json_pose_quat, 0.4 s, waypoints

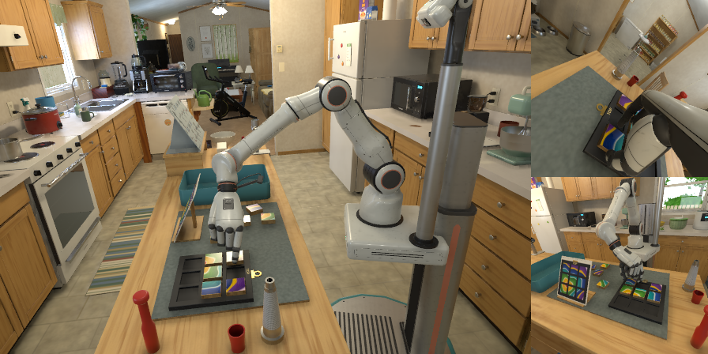R 553 290 58, 7 2 -100, -27 96 0, 36, tips 21 28 177, 21 105 178, 9 64 89, -14 61 80, -31 59 72. Base. Camera 264 1161 694, 18 -91 -38, -98 -18 -5
{"arm": {"position": [0.553, 0.290, 0.058], "rotation": [0.034, -0.137, 0.990, 0.004], "gripper": 0.036, "thumb": [0.021, 0.028, 0.177], "index": [0.021, 0.105, 0.178], "middle": [0.009, 0.064, 0.089], "ring": [-0.014, 0.061, 0.080], "little": [-0.031, 0.059, 0.072]}, "base": [0.000, 0.000, 0.000]}

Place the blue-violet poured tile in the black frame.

{"arm": {"position": [0.563, 0.242, 0.076], "rotation": [0.027, -0.141, 0.990, 0.001], "gripper": 0.038, "thumb": [0.021, 0.026, 0.177], "index": [0.021, 0.107, 0.178], "middle": [0.009, 0.062, 0.098], "ring": [-0.014, 0.056, 0.088], "little": [-0.029, 0.054, 0.079]}}
